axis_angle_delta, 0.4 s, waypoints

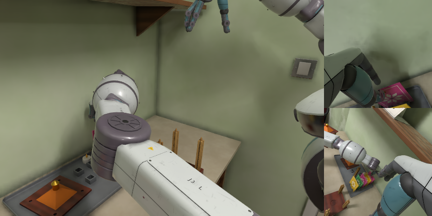R 598 -417 1398, 0 0 -100, 82 57 0, 119, tips 21 -14 152, 30 130 154, 6 130 155. L 986 -217 963, 5 1 -100, -99 -15 -5, 5, tips 21 -40 153, 23 -77 155, 9 -55 93. Base. Camera 283 417 1411, 48 -80 -37, -85 -53 4

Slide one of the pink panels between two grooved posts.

right position: 0.0 0.0 0.0; thumb: 0.0 0.0 0.0; index: 0.0 0.0 0.0
left position: 0.0 0.0 -2.5; rotation: 0.00 0.00 1.00 0.5; gripper: 0.0; thumb: 0.0 -0.8 0.0; index: 0.1 0.6 0.0; middle: 0.0 0.0 0.0
base: 0.0 0.0 0.0
